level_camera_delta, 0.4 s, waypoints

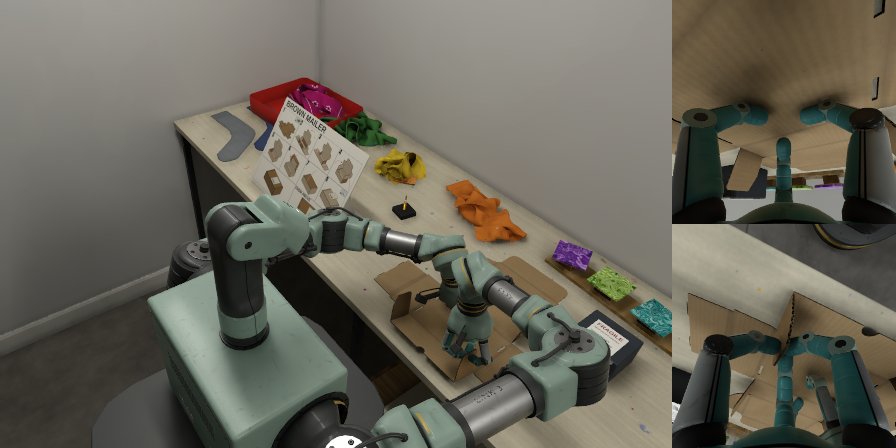R 320 931 687, 12 99 -9, -49 14 86, 1, tips 0 -12 132, 7 3 132, -4 4 132. L 351 976 838, 34 94 4, -55 17 81, 39, tips 0 27 132, 23 -14 133, -24 -14 133. Base. Camera 984, 2 63 77, 100 -3 0

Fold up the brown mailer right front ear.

R530509520507494505499t500508495i488494491m511492490 L498510499499500500506t500505504i505500502m500500500 B500500500
